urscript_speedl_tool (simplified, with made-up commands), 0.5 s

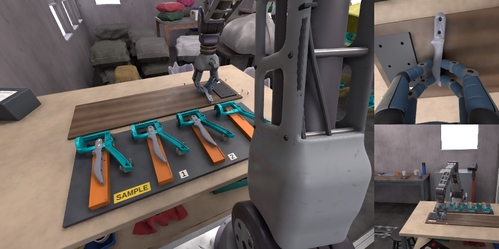R 78 333 604, 0 100 1, -96 1 -28, 12, tips 18 -13 147, 18 15 147, -18 14 146, -18 -10 146. Base. Head -22 42. Camera 359, 0 68 74, 100 0 0

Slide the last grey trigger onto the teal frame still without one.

speedl(in_tool([0.031, -0.005, -0.113, 0.00, 0.01, 0.29]), a=5)
rq_move(255)
set_thumb([0.000, 0.000, 0.000])
set_index([0.000, 0.000, 0.000])
set_middle([0.000, 0.000, 0.000])
set_ring([0.000, 0.000, 0.000])
set_base([0.000, 0.000, 0.000])
set_head([0.00, 0.00])
